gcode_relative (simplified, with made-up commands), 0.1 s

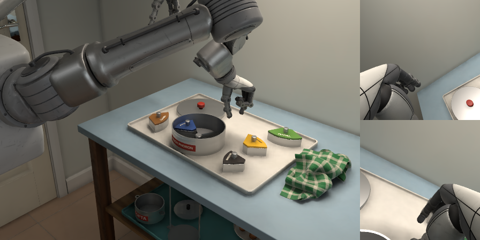R 664 -328 104, 0 1 -100, 93 -36 0, 18, tips 15 27 134, 16 75 135, 7 48 78, -11 43 71. L 668 -36 344, 0 0 -100, -100 0 0, 104, tips 9 10 133, 25 -112 135, 6 -113 135, -11 -113 131. Base. Camera -308 -891 669, 68 55 -47, 63 -78 1

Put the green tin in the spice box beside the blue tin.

T1 G91 G1 X11.4 Y-17.6 Z-0.1 A0.0 B-0.1 C-1.6 S18.1
T1 M100 (middle) 0.0 -0.1 0.9
